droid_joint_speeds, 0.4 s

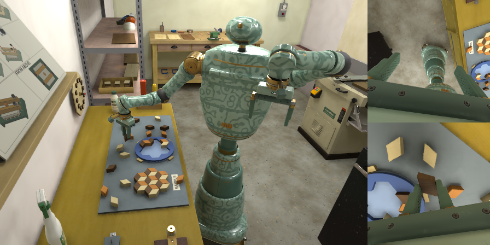R joints -5 37 27 97 85 -131 45, 295 -545 100, 0 -1 -100, -25 -97 1, 29. L joints 129 32 -110 80 161 -120 86, 481 200 502, 0 0 -100, 0 -100 0, 110. Torso joints 480. Base. Camera 1299 205 935, -80 -31 -52, -39 92 4

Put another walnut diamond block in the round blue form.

[0.00, -0.13, -0.39, 0.44, 0.07, -0.19, 0.26, 0.81, 0.00, 0.00, 0.00, 0.00, 0.00, 0.00, 0.00, 0.00, 0.000, 0.000, 0.000, 0.000]
